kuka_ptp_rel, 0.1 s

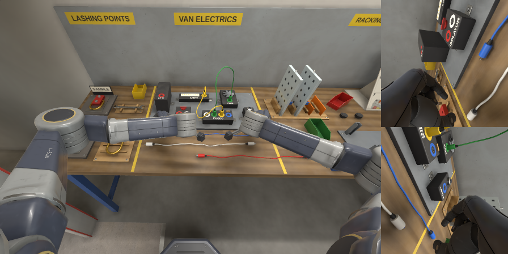R joints 47 72 -99 95 19 -87 41, 554 -306 89, 1 -65 -76, 100 1 0, 16, tips 15 25 124, 15 68 126, 6 43 74, -10 40 66, -21 39 60. L joints 14 78 -101 85 31 -100 59, 547 137 88, 0 64 -77, -100 1 0, 15, tips 15 -25 124, 16 -68 126, 6 -43 74, -10 -40 66, -21 -39 59. Torso joints 554. Base. Head 0 49. Camera 112 2 613, 66 0 -75, 0 -100 0

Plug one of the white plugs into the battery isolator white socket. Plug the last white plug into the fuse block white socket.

R: PTP_REL {A1 -0.04, A2 0.00, A3 0.01, A4 -0.06, A5 0.01, A6 0.01, A7 -0.01}
R: GRIP(15.5)
L: PTP_REL {A1 0.00, A2 -0.01, A3 0.00, A4 -0.05, A5 0.00, A6 0.05, A7 -0.03}
L: GRIP(15.7)
SET_base({forward -3.8, left 14.3, turn_left 0.06})
